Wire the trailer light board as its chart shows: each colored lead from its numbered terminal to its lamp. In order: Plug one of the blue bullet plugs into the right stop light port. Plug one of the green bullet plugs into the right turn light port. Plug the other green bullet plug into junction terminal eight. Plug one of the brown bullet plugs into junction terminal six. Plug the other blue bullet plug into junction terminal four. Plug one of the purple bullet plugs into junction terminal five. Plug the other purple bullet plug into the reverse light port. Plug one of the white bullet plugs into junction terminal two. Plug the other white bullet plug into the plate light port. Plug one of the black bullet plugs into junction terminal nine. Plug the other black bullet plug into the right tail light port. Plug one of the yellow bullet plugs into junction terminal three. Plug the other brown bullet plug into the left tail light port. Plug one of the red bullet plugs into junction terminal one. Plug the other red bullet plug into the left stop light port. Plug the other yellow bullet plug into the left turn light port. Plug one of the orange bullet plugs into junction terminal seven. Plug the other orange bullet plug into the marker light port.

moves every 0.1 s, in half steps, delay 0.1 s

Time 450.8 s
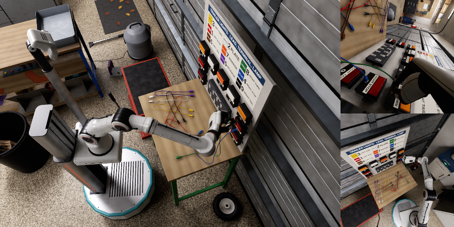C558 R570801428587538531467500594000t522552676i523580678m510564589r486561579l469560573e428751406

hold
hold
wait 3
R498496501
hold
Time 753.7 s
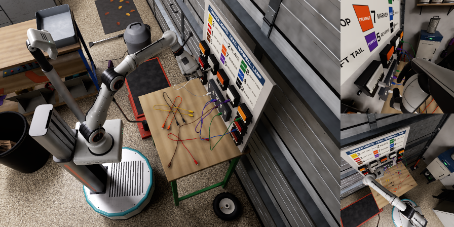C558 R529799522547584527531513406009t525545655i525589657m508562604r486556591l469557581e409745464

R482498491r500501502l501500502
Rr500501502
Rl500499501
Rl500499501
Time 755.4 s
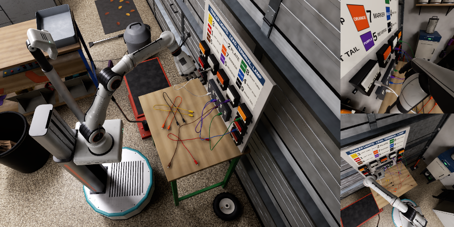C558 R526799521546585526531512406099t521484675i521648676m509562605r486557594l470556585e406742462

hold
hold
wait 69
R476498492498498501500t500507501i500488502
R454498482496496502500t500513501i500482502
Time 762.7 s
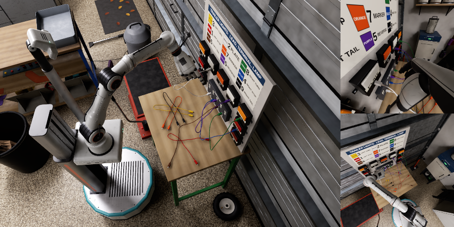C558 R526799521546585526531512406099t521484675i521648676m509562605r486557594l470556585e406742462

R435494476490492503500t500515501i500484501
R427494473485488505500i500489500
R427496473478484509500i500489500
R431498476472480511500i500488500
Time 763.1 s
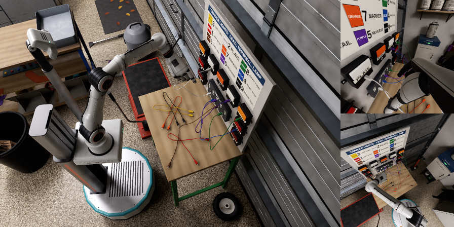C558 R512799516543588523538505408072t522501680i521628678m509562605r486557594l470556585e397735456

R436498478471478514500t500500498i500488500
R439498480471478514500t500507500i500488500
R439496480470480512500t500512500i500488500
R439498480470480512500t500511500i500488500
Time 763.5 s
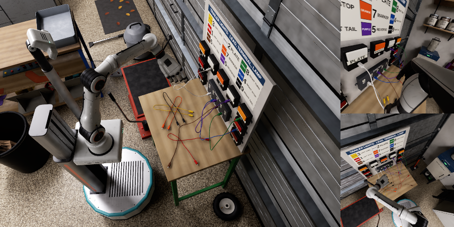C558 R497799511532594509553490416061t522505677i521612678m509562605r486557594l470556585e389731451

R439500480470478512500t500510500i500488500
R441502480471478514500t500511500i500488500
R442510477473478513500t500511500i500487500
R447520477472478511500t500511500i500488500
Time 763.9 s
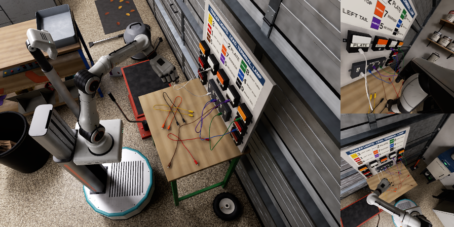C558 R484800506523597494568479429039t522519677i522598678m509562605r486557594l470556585e383728447

R457534474470478512500t500511500i500494500
R468544475470480512500t500512500i500496500
R482554476472480511500t500512500
R491558478473478513500t500512500
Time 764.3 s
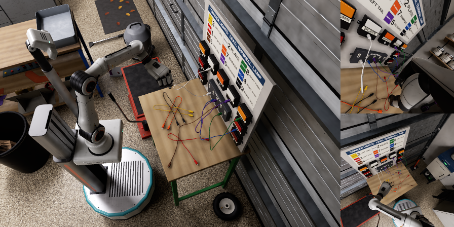C558 R475808500518595476580471447021t522533677i522589679m509562605r486557594l470556585e379727445

R499560479473478513500t500501499i500498499
R505560482474478510500t500508498i501490497m500500499r500500498l500500498
R505562482474478510500t500502500i499500500m500500501r499500500l500499500
R505562482474478510500r499500500
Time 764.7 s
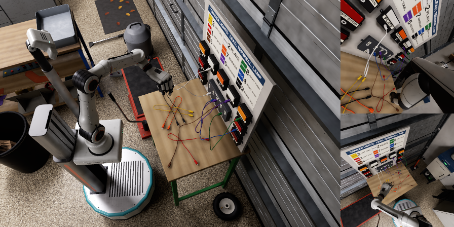C558 R475821495515590459590470468010t522541676i523583677m509562605r486557593l470556584e381728448

R506562484474478510500t499502501i499506501r500500501l500500501
R505562482474478510500t500504499i501497499m500500499
R505564482474478510500t500503500i500501500m500500499
R505562482474478510500
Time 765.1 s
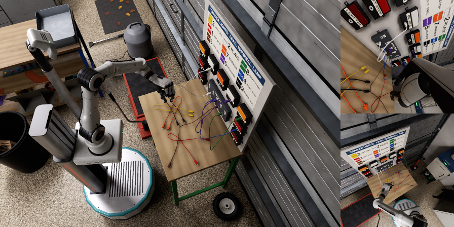C558 R477835491516581443596474490007t521545676i523585677m509562605r486557594l469556585e385730453

R504562480474478510500
R504562480474478510500
R504564480474476510500
R505564482476476510500
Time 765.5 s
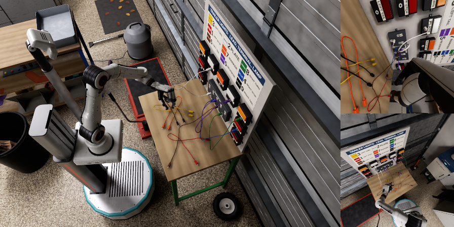C558 R478848486520569430598482511008t522545677i522587678m509562605r486557594l469556585e390734460

R504564480476478510500
R504564480476480510500
R507566479478480509500
R512568479482482509500
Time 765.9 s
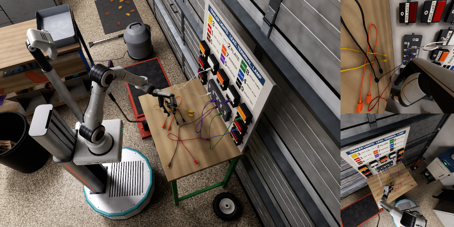C558 R480862482527556422596494529008t522545677i522587678m509562605r486557594l469556585e395740467

R518562482489488505500
R524550490495494503500
R530528499498496501500
R531510505
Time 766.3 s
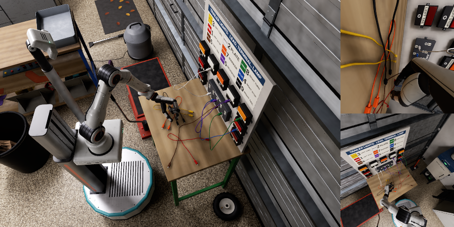C558 R485875479531550419593501536008t522545677i522587678m509562605r486557594l469556585e402748473

R519498507
hold
hold
hold
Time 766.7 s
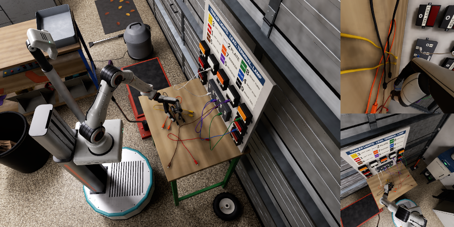C558 R489875480531550419593501536008t522545677i522587678m509562605r486557594l469556585e405750474

R500512496
R501526493
R501530493499498498500
R499526494
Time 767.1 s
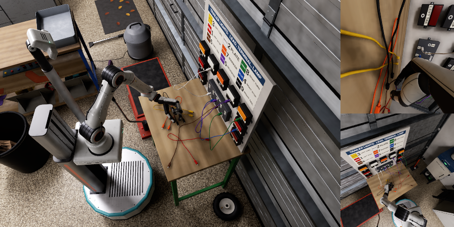C558 R489879480531550419593500537008t522545677i522587678m509562605r486557594l469556585e406751475

R498522496
R499518498
R499512498
R499508498
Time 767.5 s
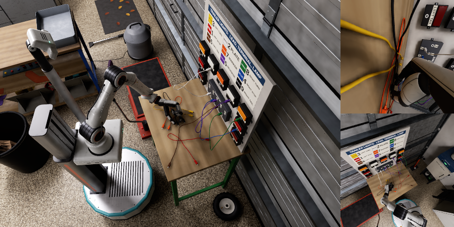C558 R489884479532550419593500537008t522545677i522587678m509562605r486557594l469556585e408755478

hold
hold
hold
R496500497t500505500i500496500
R496502497
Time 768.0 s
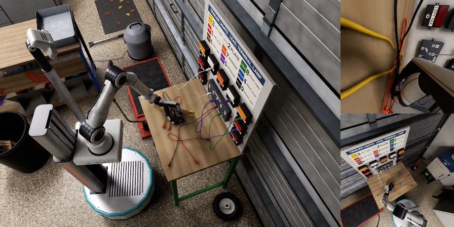C558 R489885479533550420593500537008t522545677i522587678m509562605r486557594l469556585e409756478

R499502498t500505500i501495500
Rt500505500i501495500
Rt500505500i501495500
Rt500501499i500498499
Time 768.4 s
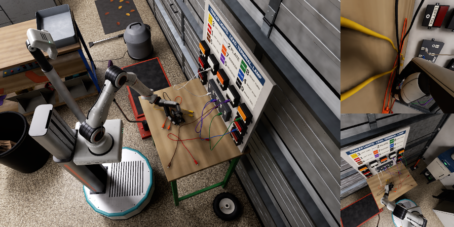C558 R489885479533550420593500537000t521551677i522583679m509562605r486557594l469556585e409756478

Rt501508497i501491497m500500498r500500498l501500498
Rt502516494i503484494m500500495r500500496l501501496
Rt502521493i504479492r500500496
Rm500500495r500500496l501501496
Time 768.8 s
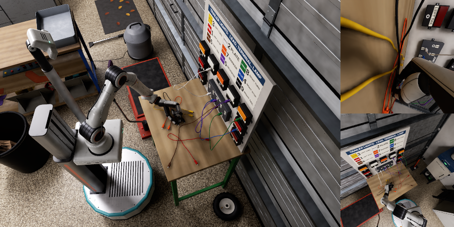C558 R489885479533550420593499537000t521553676i523582678m509562602r486557591l470556582e409756478

Ri504479492m500500496r500500496l501501497
R496496497i503479492m500500496r500500496l501501497
R497480495m500500496r500501496l500501497
R499460489t502518494m500500496r500501496l500501497
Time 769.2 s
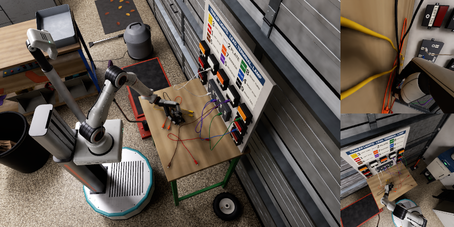C558 R489884479533550420593500537000t521553676i523581678m509562597r486557586l470557578e409756478

R500442473t502516495i503482494m500500496r500501496l500501497
R500434453t501510497i502488496m500500496r499501496l500501497
R500426436497502499500t501509497i502490496m500500496l500501497
R502422426495502498500t501512496i502487495m500501496r499502498
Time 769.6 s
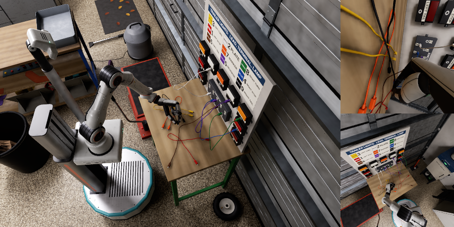C558 R489872472533550420593500538000t521552676i523581678m509563592r486558582l469559574e405747470

R502424421495502498500t502515495i502485495r500502498
R503424419492502497500t502517494i502484494m500501499
R502422417491502495500t502519494i503482494r500502499
R504422420491502495500t503520493i504480492
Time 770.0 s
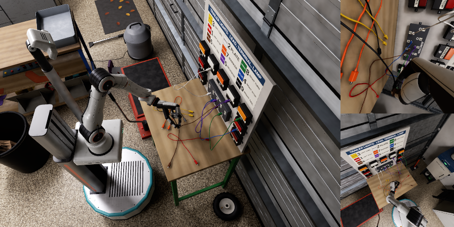C558 R490855455533546418593500537000t521552676i523581678m509564589r486560580l469559572e398735455

R505420422489502496500
R505416429488502497500
R506412435487502495500
R510408442486500494500
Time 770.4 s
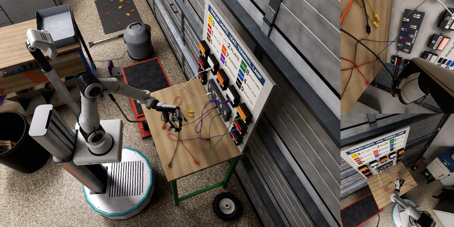C558 R492837439534539414593500537000t522552676i524580678m509564589r486561580l469559572e388728441

R511404448483498493500
R509404454480496490500
R511402459475496490500
R513402463472494489500
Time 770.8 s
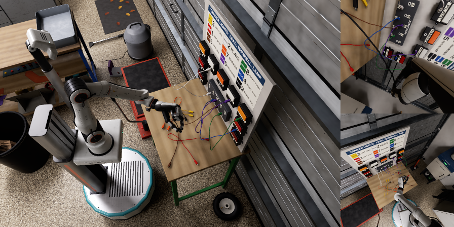C558 R494815428538526411592500539000t522552676i524580678m509564589r486561580l469559572e376724430

R514402464472492487500
R509400464473492486500
R510398471476492487500
R507396481478492486500
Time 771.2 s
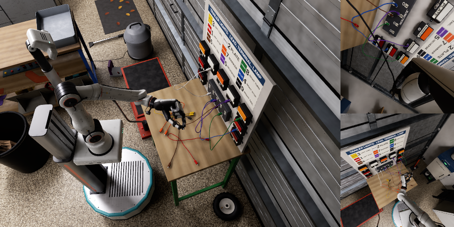C558 R497792420544505411590500544000t522552676i524580678m509564589r486561580l469559572e366723424

R498398501481490489500
R492402524484490490500
R482410551485490492500
R476426569487488491500
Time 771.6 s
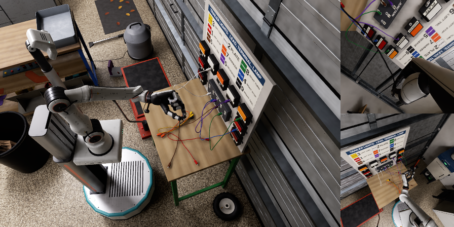C558 R497770423551489414586500551000t522552676i524580678m509564589r486561580l469559572e355724419

R470440581489488492500
R468446586489486492500
R467450589489484492500
R467448589489484490500
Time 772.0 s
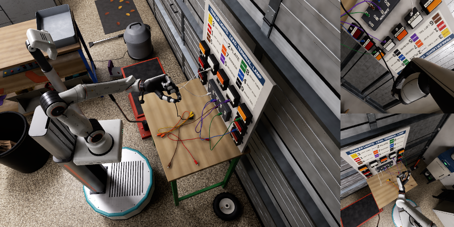C558 R491756442559480422580500560000t522552676i524580678m509564589r486561580l469559572e351725413

R467450589489484492500
R467450589491484491500t504520493i502481493
R467450589491484491500
R468450591492484493500
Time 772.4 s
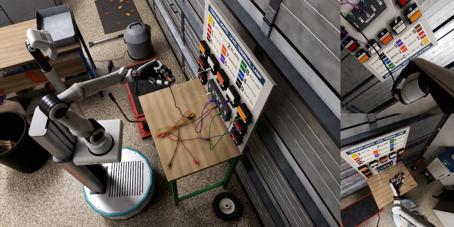C558 R484744462566470431572500569000t522552676i523581678m509564589r486561580l469559572e352726409

R469452588494484492500
R469450588494484492500
R470450590495484494500
R468448591495484494500
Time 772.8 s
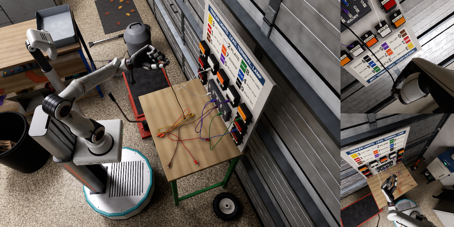C558 R477733482572464441564500577000t523553676i523581678m509564589r486561580l469559572e356725409

R469450588495486494500
R470450585497490495500
R474456579498492496500
R477460571498492496500
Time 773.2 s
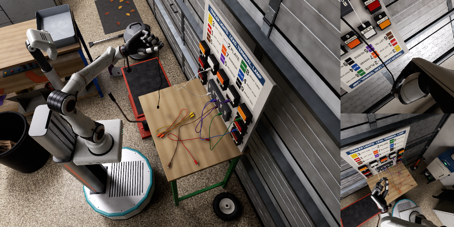C558 R471722502575460448557500582000t523553676i523581678m509564589r486561580l469559572e361724414

R480464559
R483470548499496498500
R488476539
R490480529
